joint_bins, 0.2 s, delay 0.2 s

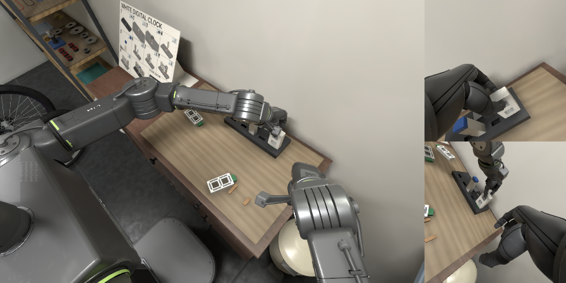R joints 110 77 -98 125 84 -63 27, 462 -253 211, 0 0 -100, 91 42 0, 37, tips 12 5 105, 13 74 106, 5 36 62, -8 34 56, -18 33 50. L joints 81 2 -81 68 47 -69 74, 626 -115 125, 2 -22 -97, -100 0 -2, 7, tips 13 -26 104, 13 -53 105, 5 -37 53, -9 -35 47, -18 -34 43. Torso joints 661. Base. Camera 244 -268 696, 32 42 -85, 70 -71 -9

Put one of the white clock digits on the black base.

128 128 128 128 128 128 128 118 128 128 128 128 128 128 128 128 128 128 128 128 128 128 128 128 128 128 127 128 128 128 0 129 125 127 129 131 126 128 128 128 128 127 127 128 128 128 128 128 128 128
